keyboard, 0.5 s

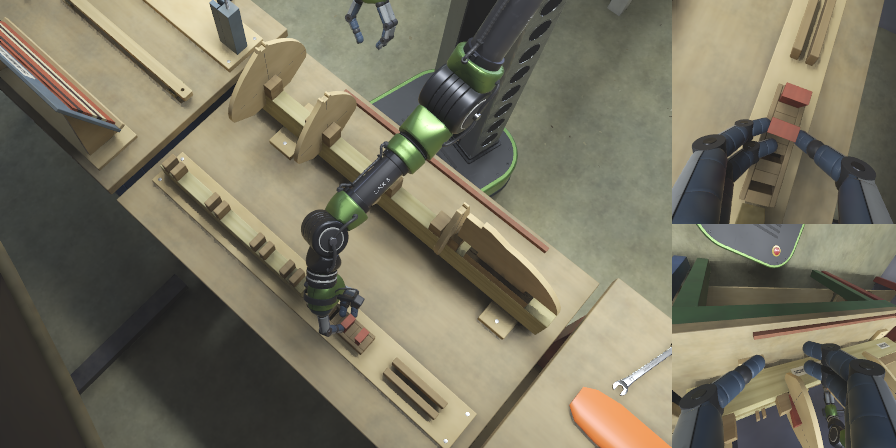R 73 1282 918, 3 81 -58, 84 -33 -43, 41, tips 0 -29 145, 12 29 147, -12 29 146. L 7 1345 272, 31 91 -28, -48 -10 -87, 19, tips 0 19 145, 12 -22 147, -12 -14 144. Base. Camera 1424, -1 94 34, 100 1 0

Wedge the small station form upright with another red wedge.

L> r46 w12 k1 q1 x15 index 0 1 0 middle 0 1 0
